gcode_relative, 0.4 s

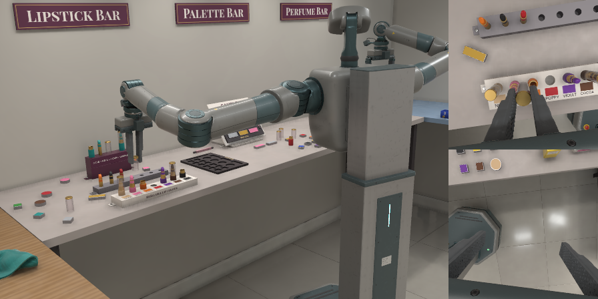R 381 -475 308, 0 0 -100, 0 -100 0, 128. L 323 760 148, 12 2 -99, 26 -97 1, 24. Base. Camera -1314 1193 622, 87 -42 -26, -45 -89 -3

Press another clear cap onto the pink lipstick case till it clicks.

T1 G91 G1 X0.0 Y0.4 Z0.2
T2 G91 G1 X-5.9 Y8.1 Z-3.4 A0.1 B-0.2 C0.0 S0.0
